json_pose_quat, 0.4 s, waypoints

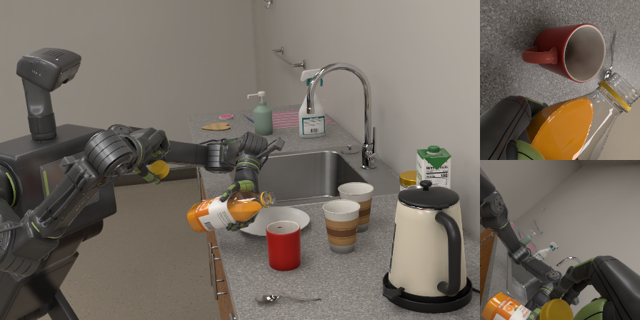R 471 -54 298, -9 62 -78, -46 67 58, 33, tips 15 23 124, 24 69 125, 6 72 125, -10 43 56, -22 41 51. L 478 167 129, 5 -100 -6, -42 -8 91, 49, tips 12 -15 124, 22 -81 125, 4 -77 130, -12 -83 121, -27 -87 110. Camera 1398 -938 696, -60 75 -29, 79 61 -7
{"right": {"position": [0.471, -0.054, 0.298], "rotation": [0.035, -0.237, 0.914, 0.328], "gripper": 0.033, "thumb": [0.015, 0.023, 0.124], "index": [0.024, 0.069, 0.125], "middle": [0.006, 0.072, 0.125], "ring": [-0.010, 0.043, 0.056], "little": [-0.022, 0.041, 0.051]}, "left": {"position": [0.478, 0.167, 0.129], "rotation": [0.665, 0.715, -0.139, 0.162], "gripper": 0.049, "thumb": [0.012, -0.015, 0.124], "index": [0.022, -0.081, 0.125], "middle": [0.004, -0.077, 0.130], "ring": [-0.012, -0.083, 0.121], "little": [-0.027, -0.087, 0.110]}}

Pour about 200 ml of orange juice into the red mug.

{"right": {"position": [0.470, -0.054, 0.298], "gripper": 0.018, "thumb": [0.016, 0.040, 0.120], "index": [0.023, 0.062, 0.123], "middle": [0.006, 0.064, 0.122], "little": [-0.021, 0.041, 0.052]}, "left": {"position": [0.477, 0.167, 0.130], "rotation": [0.665, 0.717, -0.137, 0.159], "gripper": 0.034, "thumb": [0.020, -0.066, 0.104], "index": [0.021, -0.052, 0.119], "middle": [0.005, -0.043, 0.117], "ring": [-0.013, -0.077, 0.121], "little": [-0.027, -0.086, 0.110]}}
